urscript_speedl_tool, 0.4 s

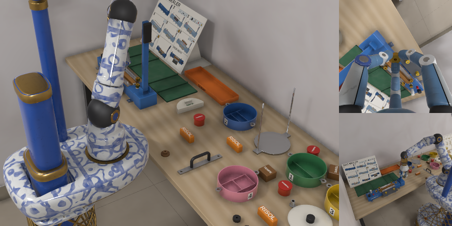R -214 1039 1800, 0 100 -2, -82 1 57, 14, tips 0 -14 146, 13 7 146, -14 8 146. Base. Camera 1245, 0 58 82, 100 0 0

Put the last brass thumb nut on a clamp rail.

speedl(in_tool([-0.196, 0.101, 0.051, 0.00, 0.00, -0.20]), a=5)
rq_move(254)
set_thumb([0.000, 0.000, 0.000])
set_index([0.000, 0.000, 0.000])
set_middle([0.000, 0.000, 0.000])
set_base([0.000, 0.000, 0.000])
